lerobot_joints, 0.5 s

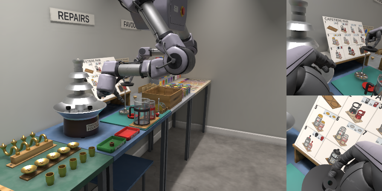R joints -22 45 116 58 -51 2, 373 -344 238, -9 30 -95, 96 28 -1, 8, tips 15 31 124, 22 64 125, 5 45 63, -12 43 56, -28 40 51. L joints -45 6 131 69 -55 -30, 200 82 241, -6 -73 -68, -92 31 -25, 96, tips 15 11 123, 26 -103 125, 5 -104 125, -16 -104 122, -40 -101 104. Torso joints 647. Base. Camera -425 1047 513, 42 -88 -23, -90 -44 1
{"right_j1.pos": -21.7, "right_j2.pos": 44.9, "right_j3.pos": 116.4, "right_j4.pos": 58.4, "right_j5.pos": -50.6, "right_j6.pos": 1.9, "right_grip.pos": 9, "right_thumb_x.pos": 15.3, "right_thumb_y.pos": 30.7, "right_thumb_z.pos": 123.7, "right_index_x.pos": 22.0, "right_index_y.pos": 63.8, "right_index_z.pos": 125.4, "right_middle_x.pos": 5.0, "right_middle_y.pos": 44.6, "right_middle_z.pos": 63.1, "right_ring_x.pos": -11.8, "right_ring_y.pos": 43.0, "right_ring_z.pos": 56.1, "right_little_x.pos": -27.8, "right_little_y.pos": 40.2, "right_little_z.pos": 51.2, "left_j1.pos": -45.0, "left_j2.pos": 5.8, "left_j3.pos": 131.0, "left_j4.pos": 68.8, "left_j5.pos": -54.6, "left_j6.pos": -29.8, "left_grip.pos": 100, "left_thumb_x.pos": 15.1, "left_thumb_y.pos": 10.8, "left_thumb_z.pos": 123.4, "left_index_x.pos": 25.6, "left_index_y.pos": -102.6, "left_index_z.pos": 125.4, "left_middle_x.pos": 5.0, "left_middle_y.pos": -104.2, "left_middle_z.pos": 125.3, "left_ring_x.pos": -15.9, "left_ring_y.pos": -104.2, "left_ring_z.pos": 121.7, "left_little_x.pos": -39.6, "left_little_y.pos": -101.3, "left_little_z.pos": 103.6, "t1.pos": 647.3, "forward.pos": 0.0, "left.pos": 0.0, "turn_left.pos": 0.0}

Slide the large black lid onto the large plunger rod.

{"right_j1.pos": -23.5, "right_j2.pos": 47.2, "right_j3.pos": 111.4, "right_j4.pos": 53.9, "right_j5.pos": -42.0, "right_j6.pos": 11.4, "right_grip.pos": 0, "right_thumb_x.pos": 19.3, "right_thumb_y.pos": 40.7, "right_thumb_z.pos": 121.2, "right_index_x.pos": 21.0, "right_index_y.pos": 52.8, "right_index_z.pos": 121.9, "right_middle_x.pos": 5.0, "right_middle_y.pos": 44.6, "right_middle_z.pos": 63.0, "right_ring_x.pos": -11.7, "right_ring_y.pos": 42.5, "right_ring_z.pos": 56.7, "right_little_x.pos": -27.6, "right_little_y.pos": 39.9, "right_little_z.pos": 52.0, "left_j1.pos": -45.0, "left_j2.pos": 5.7, "left_j3.pos": 130.9, "left_j4.pos": 68.6, "left_j5.pos": -54.6, "left_j6.pos": -29.8, "left_grip.pos": 100, "left_thumb_x.pos": 15.2, "left_thumb_y.pos": 10.9, "left_thumb_z.pos": 124.1, "left_index_x.pos": 25.8, "left_index_y.pos": -104.4, "left_index_z.pos": 125.5, "left_middle_x.pos": 5.0, "left_middle_y.pos": -104.4, "left_middle_z.pos": 125.3, "left_ring_x.pos": -16.0, "left_ring_y.pos": -104.3, "left_ring_z.pos": 121.7, "left_little_x.pos": -39.4, "left_little_y.pos": -101.6, "left_little_z.pos": 103.9, "t1.pos": 647.3, "forward.pos": 0.0, "left.pos": 0.1, "turn_left.pos": 0.0}
